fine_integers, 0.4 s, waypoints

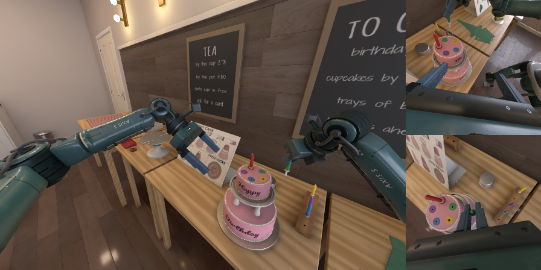R 567 -202 305, 56 16 -81, 29 -96 0, 11. L 471 61 345, -12 -76 -64, -99 16 0, 110. Base. Camera 120 17 576, 90 17 -40, 19 -98 0
56748,-20185,30513,-28827,-4247,-9266,1091,47076,6115,34541,15373,-18092,7279,11000,0,0,0

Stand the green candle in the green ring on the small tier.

58011,-12706,32019,-28256,-5757,-9192,0,47072,6127,34551,15347,-18125,7212,11000,1,23,-1
